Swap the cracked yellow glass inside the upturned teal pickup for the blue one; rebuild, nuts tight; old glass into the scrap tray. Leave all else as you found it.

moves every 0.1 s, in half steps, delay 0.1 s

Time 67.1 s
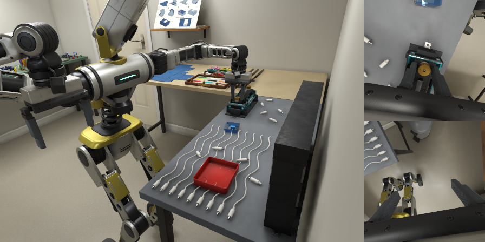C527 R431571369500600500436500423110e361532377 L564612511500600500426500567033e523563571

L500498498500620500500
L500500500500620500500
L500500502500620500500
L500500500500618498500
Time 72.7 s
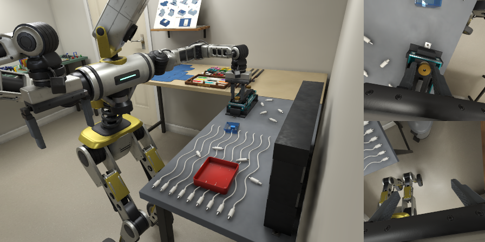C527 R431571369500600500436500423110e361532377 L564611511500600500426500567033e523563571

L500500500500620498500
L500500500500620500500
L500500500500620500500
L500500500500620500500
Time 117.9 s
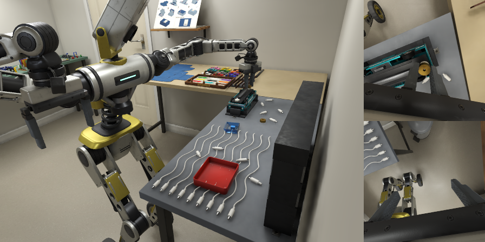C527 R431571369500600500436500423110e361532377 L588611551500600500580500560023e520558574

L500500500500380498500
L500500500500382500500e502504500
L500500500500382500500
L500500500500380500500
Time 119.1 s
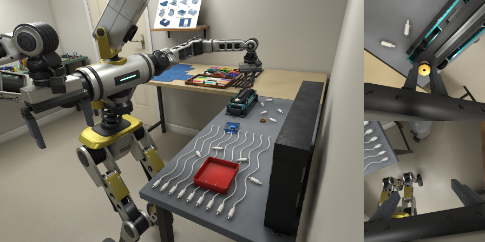C527 R431571369500600500436500423110e361532377 L588611551500600500401500483023e520558574

L500500500500380498500
L500498500500390500500
L500494500500430500500
L500490500500474500500
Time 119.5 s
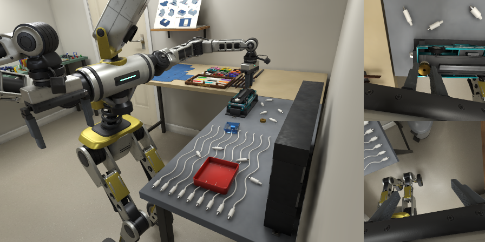C527 R431571369500600500437500423110e361532377 L588611551500600500439500421023e520559574

hold
hold
hold
L500486492500516500500
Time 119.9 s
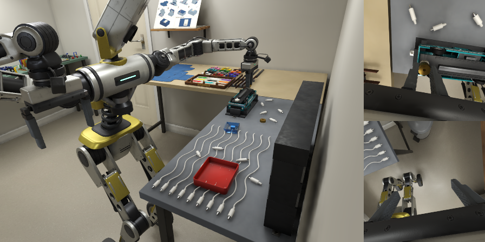C527 R431571369500600500436500423110e361532377 L588610551500600500440500420023e520559574

L500476480500532500500
L497488462500540500500
L497504442500546500500
L496512418500558500500
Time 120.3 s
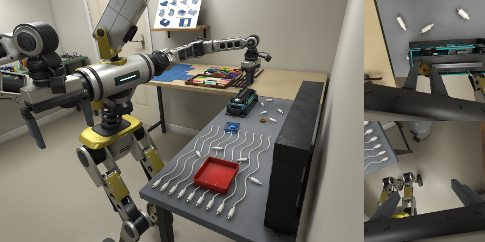C527 R431571369500600500436500423110e361532377 L588607543500600500420500440023e522562572

L496512402500566500500
L493512394500572500500e539544457
L493514394500574500500
L495520396500572500500
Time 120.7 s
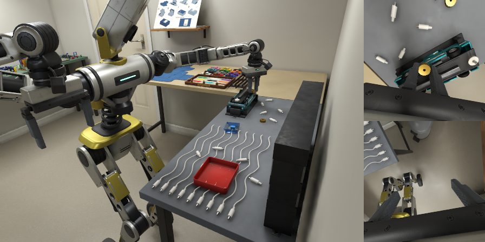C527 R431571369500600500436500423110e361532377 L586610521500600500401500488023e530571563

L496530402500570500500
L496544418500570500500
L496556436500570500500
L497562462500560500500
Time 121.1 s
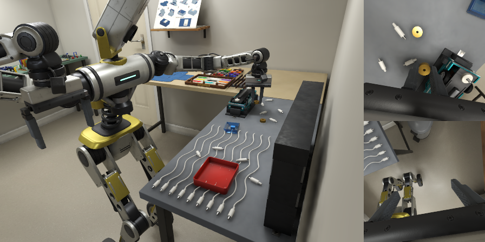C527 R431571369500600500436500423110e361532377 L585619503500600501409500540023e536579552

L500560484498548500500
L500550498498536500500
L500536500500526500500
L500522500500516500500
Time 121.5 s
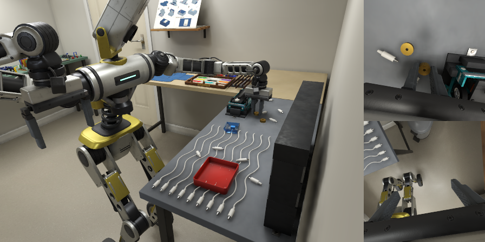C527 R431571369500600500437500423110e361532377 L585630501500600500424500565023e535582552

L500514500500508500512
L500506502500504500500
hold
L500500500
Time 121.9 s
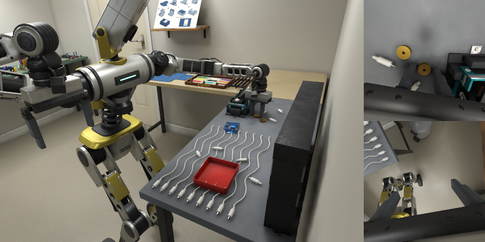C527 R431571369500600500436500423110e361532377 L585632501500600500427500568035e535583552

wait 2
L500482500500498500500
L500464500500496500500
L500452500500494500500
L498448500500494500500
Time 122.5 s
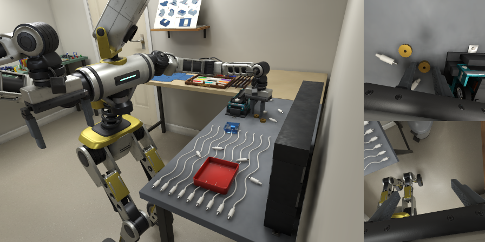C527 R431571369500600500436500423110e361532377 L585627501500600500426500567035e535581552

L500444502500494500500
L498440508500494500497
L493440526500492500500
L485442546500490500496
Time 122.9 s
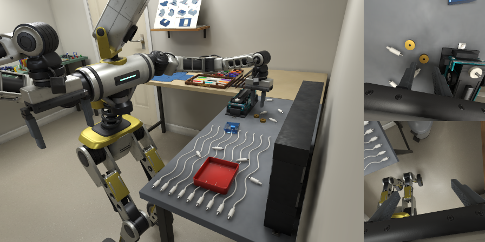C527 R431571369500600500436500423110e361532377 L585614502500600500423500563032e536577553

L478456571500488500500
L474470587500490500495
L472478591500490500500
L472480585500490502500
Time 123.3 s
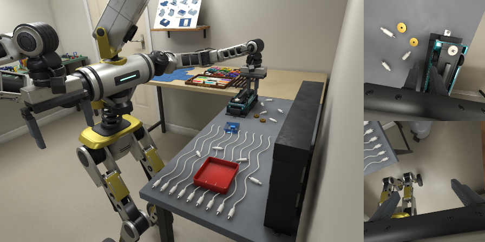C527 R431571369500600500437500423110e361532377 L580606518501600500418501557023e527567567

L478484567500492502500
L485490544500496500500
L495496522500498500500
L498498508
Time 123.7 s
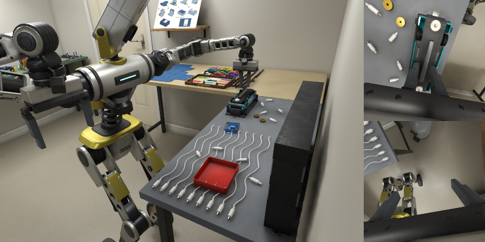C527 R431571369500600500436500423110e361532377 L576603531501600500415501552023e519558574

hold
hold
L500516500
L502532500
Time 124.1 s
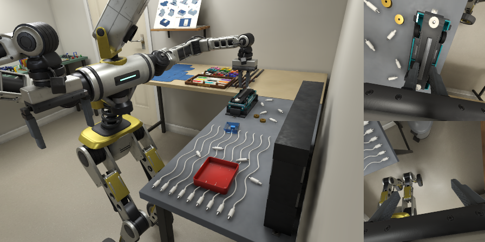C527 R431571369500600500436500423110e361532377 L576603531500600500415501552023e519557574

L500540500
L500538500
L500530500
L500522500
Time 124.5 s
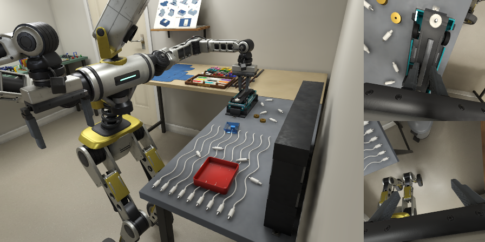C527 R431571369500600500436500423110e361532377 L576611531500600500415500552023e518557575

L500514500
L500508500
L500504500
hold
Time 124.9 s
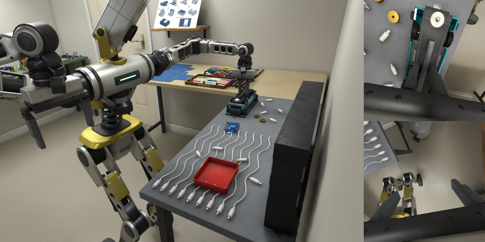C527 R431571369500600500436500423110e361532377 L576614531500600500415500552023e518557575

L500500500500500500476
hold
hold
hold
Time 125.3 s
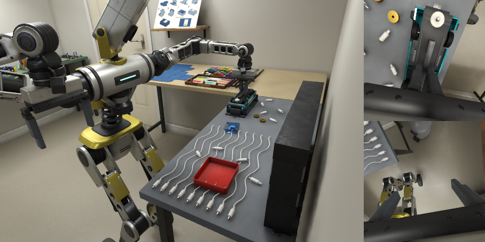C527 R431571369500600500436500423110e361532377 L576614531500600500415500552011e518557575

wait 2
L500494500
L500486500
L500472500
L500460498500502500500
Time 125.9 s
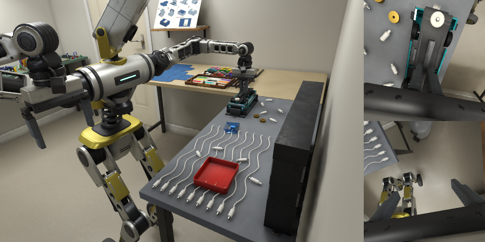C527 R431571369500600500436500423110e361532377 L576611531500600500415500552011e518557575

L498454492500510500500
L494458484500518500500
L491470478500524500500
L491484474500526500500
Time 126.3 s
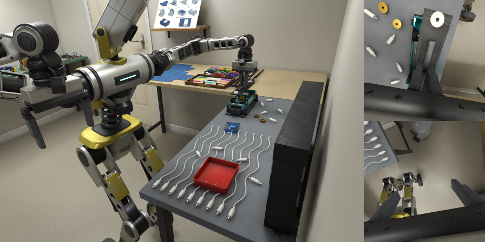C527 R431571369500600500436500423110e361532377 L575602528500600500422500562011e520559574

L493496474502526500500
L491502474500528500500
L491504476500528502500
L491504476500528500500
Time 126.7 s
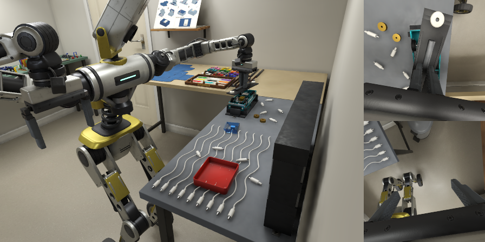C527 R431571369500600500436500423110e361532377 L573602523500600500436500577011e522562572

L491506474500528500500
L491504474500526500500
L491504474500526500500
L491506474500528500500
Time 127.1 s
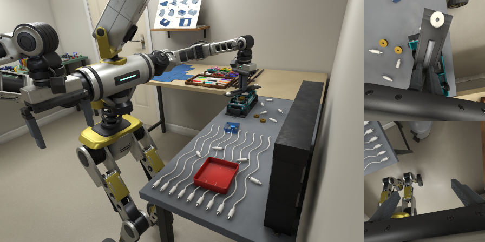C527 R431571369500600500436500423110e361532377 L571603517500600500453500588011e524564569

L491506474500528500500
L491504476500528500500
L491504476500528500500
L491506474500526500500
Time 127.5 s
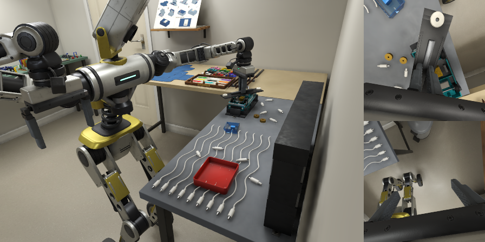C527 R431571369500600500436500423110e361532377 L569604512500600500473500596011e527568567

L491506474500526500500
L491506474500528500500
L491508476500528500500
L491508476500528500500
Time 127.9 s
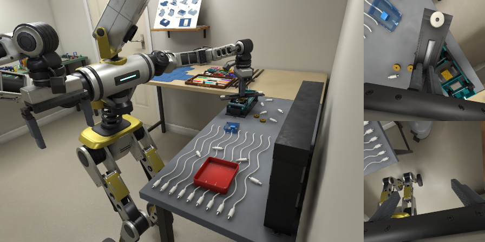C527 R431571369500600500436500423110e361532377 L567606506500600500493500600011e529571564

L491508476500526500500e508506490
L491510474498526502500
L489512474498528502500
L489512474500528500500
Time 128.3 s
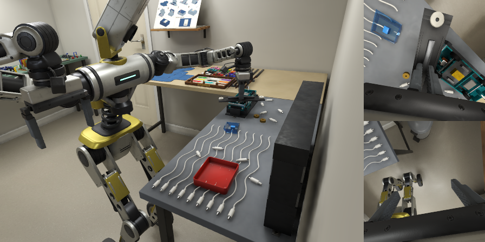C527 R431571369500600500436500423110e361532377 L565608501500600500514500599011e531573561

L491514474500528500500
L493514476500526500500
L491518476500526500500
L491522474500528500500
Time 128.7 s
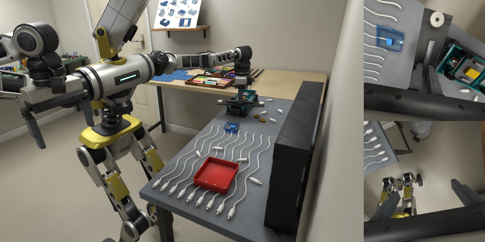C527 R431571369500600500436500423110e361532377 L564611495500600500534500594011e533576558

L491530474500528500500
L491538476500526500500
L494550484500518500500
L496558492500510500500
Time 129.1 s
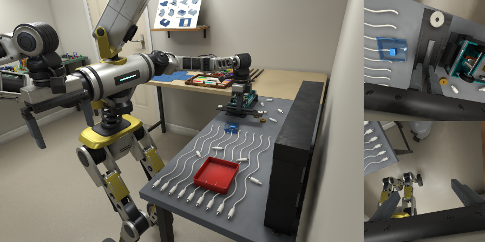C527 R431571369500600500436500423110e361532377 L562620490500600500551500586011e534579555

L498552496
L500542498
L500528500
L500516500
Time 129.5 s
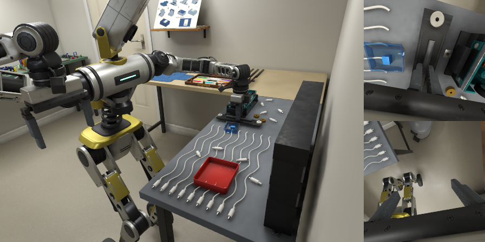C527 R431571369500600500436500423110e361532377 L562629490500600500552500585011e533582556

L500510500
L500506500500500500511
hold
hold
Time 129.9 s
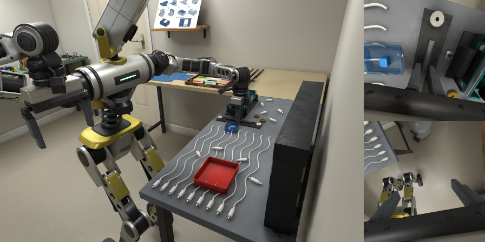C527 R431571369500600500436500423110e361532377 L562631490500600500552500585022e533582556

hold
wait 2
L500484500
L500468500
L500456500
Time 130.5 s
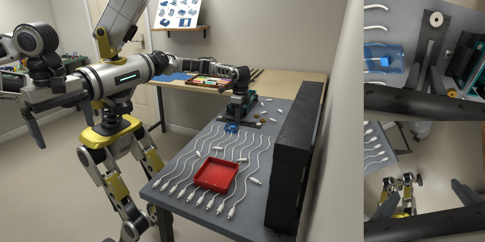C527 R431571369500600500436500423110e361532377 L562627490500600500552500585022e533581556

L500452500
L500450502
L502450506500500500504
L509456522
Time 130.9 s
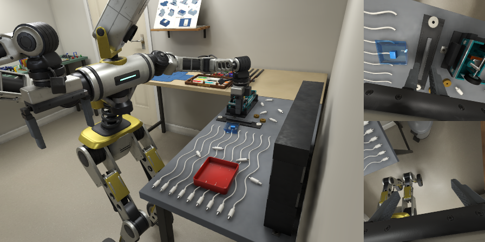C527 R431571369500600500436500423110e361532377 L562617490500600500552500585026e534579555

L513464542500500500508
L520476564
L524484577500500500506
L528482585
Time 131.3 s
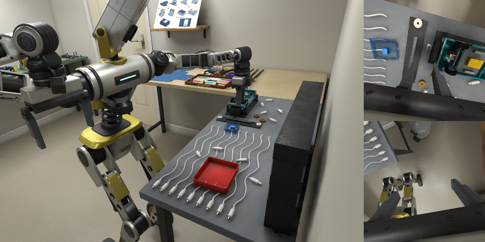C527 R431571369500600500437500423110e361532377 L566611503500600500552500585040e529571563

L528476589
L526480587
L524486579
L519492560
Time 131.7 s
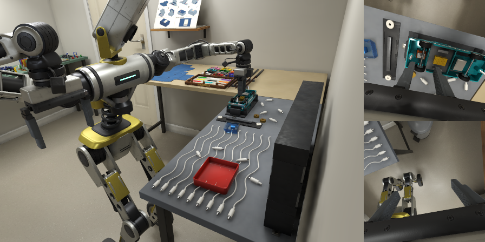C527 R431571369500600500436500423110e361532377 L572607521500600500552500585040e521560573

L515496540
L506498520
hold
L500500500
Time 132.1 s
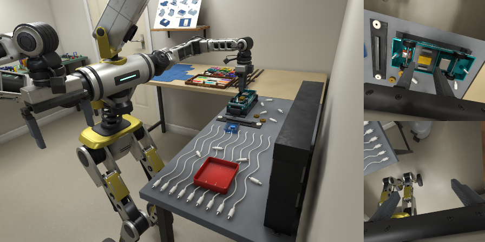C527 R431571369500600500436500423110e361532377 L573606527500600500552500585040e519558574

hold
L500504500
L500516500
L500532500
L500540500
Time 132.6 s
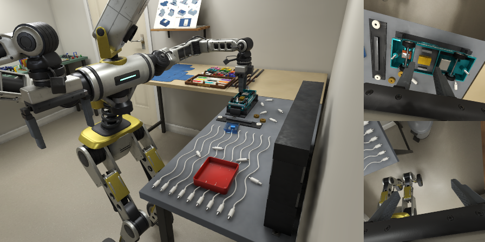C527 R431571369500600500436500423110e361532377 L573608527500600500552500585040e519557574

L500542500
L500534500
L500524500
L500514498
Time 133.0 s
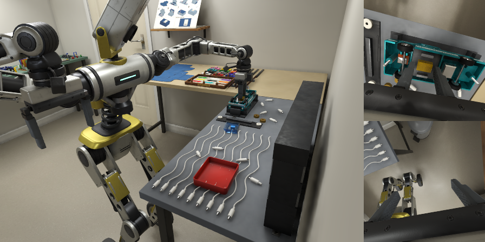C527 R431571369500600500436500423110e361532377 L573616527500600500552500585040e519558574

L500508500
L500504500
L500502500
hold
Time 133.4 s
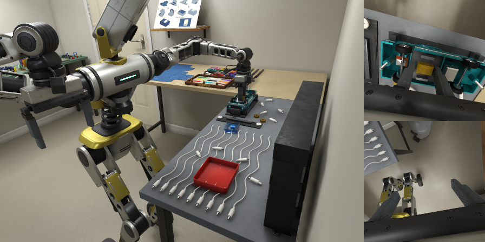C527 R431571369500600500436500423110e361532377 L573618527500600500552500585040e519558574

L500500500500500500487
hold
hold
hold
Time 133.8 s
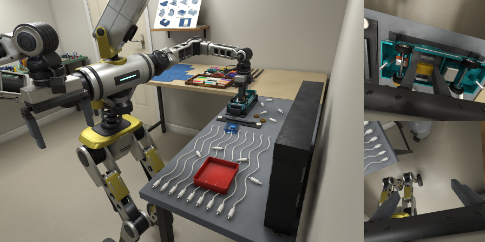C527 R431571369500600500436500423110e361532377 L573618527500600500552500585032e519558574

L500500500500500500494
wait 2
L500482500
L502464498500502500500
L508452486500514500500
L513452470500528500500
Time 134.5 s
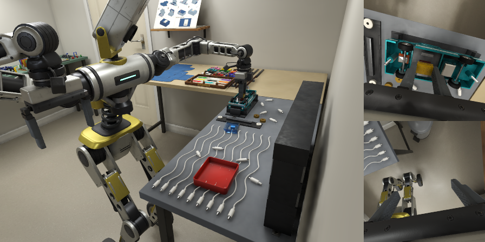C527 R431571369500600500436500423110e361532377 L574612526500600500556500583032e520559573

L523474451500542500500
L532500437500556500500
L538518425502566500500e558566427
L540524417502572500500
